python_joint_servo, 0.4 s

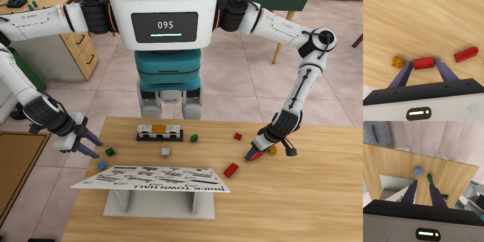R joints 103 69 -121 113 -85 63 -46, 399 -295 109, 1 20 -98, -100 7 0, 41. L joints 70 67 -95 100 77 -68 60, 414 373 19, 0 0 -100, 41 -91 0, 80. Torso joints 359. Base. Camera 706 16 741, -56 4 -83, 6 100 1
right.servo_j([1.802, 1.208, -2.117, 1.974, -1.476, 1.094, -0.806])
right.gripper.move(0.041)
left.servo_j([1.214, 1.177, -1.662, 1.754, 1.346, -1.185, 1.045])
left.gripper.move(0.080)
torso.move(0.359)
base.move(0.000, 0.000, 0.000)

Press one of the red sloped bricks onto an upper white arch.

left.gripper.move(0.052)
